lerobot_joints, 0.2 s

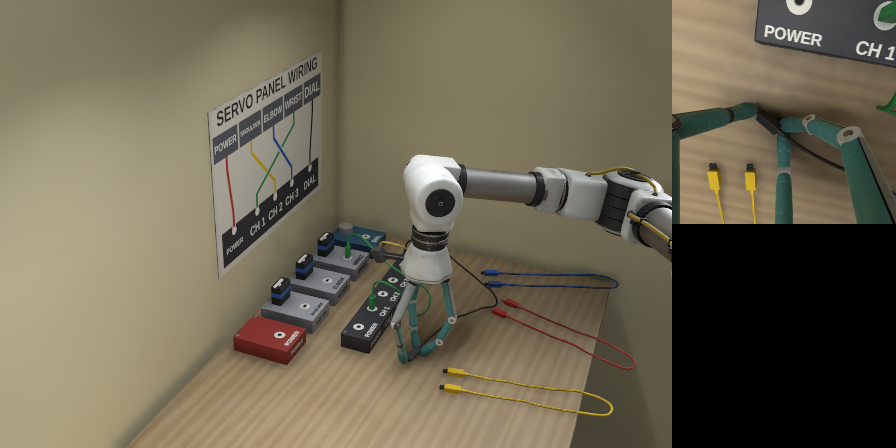R joints 76 75 -54 99 -95 97 -37, 534 -403 773, 2 3 -100, -52 -85 -4, 19, tips 0 -38 199, 2 0 201, -7 4 201. Torso joints 170. Base. Camera 434 725 1587, 19 -87 -46, -98 -22 1
{"j1.pos": 75.8, "j2.pos": 75.4, "j3.pos": -54.1, "j4.pos": 99.5, "j5.pos": -94.5, "j6.pos": 97.1, "j7.pos": -36.8, "grip.pos": 11, "thumb_x.pos": 0.0, "thumb_y.pos": -38.0, "thumb_z.pos": 199.3, "index_x.pos": 1.7, "index_y.pos": 0.2, "index_z.pos": 201.2, "middle_x.pos": -7.4, "middle_y.pos": 4.2, "middle_z.pos": 200.6, "t1.pos": 170.0, "forward.pos": 0.0, "left.pos": 0.0, "turn_left.pos": 0.0}

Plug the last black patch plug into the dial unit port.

{"j1.pos": 74.7, "j2.pos": 76.8, "j3.pos": -53.8, "j4.pos": 99.7, "j5.pos": -92.8, "j6.pos": 94.6, "j7.pos": -37.6, "grip.pos": 10, "thumb_x.pos": 0.0, "thumb_y.pos": -37.8, "thumb_z.pos": 199.2, "index_x.pos": 0.0, "index_y.pos": 0.1, "index_z.pos": 201.0, "middle_x.pos": -5.3, "middle_y.pos": 3.4, "middle_z.pos": 199.8, "t1.pos": 169.8, "forward.pos": -0.1, "left.pos": 0.0, "turn_left.pos": 0.0}
